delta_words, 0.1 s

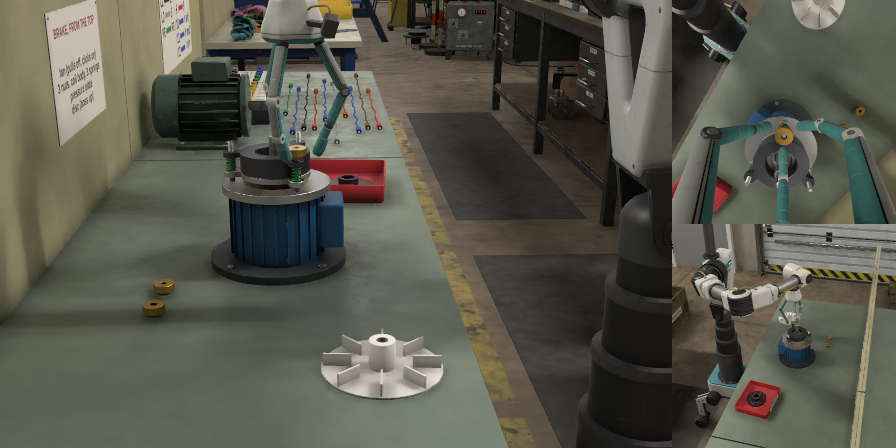R -56 283 1141, 0 100 0, -99 0 -12, 42, tips 0 -28 200, 25 14 200, -23 12 199. Base. Camera 466, 0 32 95, 100 1 0

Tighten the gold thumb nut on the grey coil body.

R left 1 down 1 ccw 22 open 1t500500500i500500499m499503501 B500500500
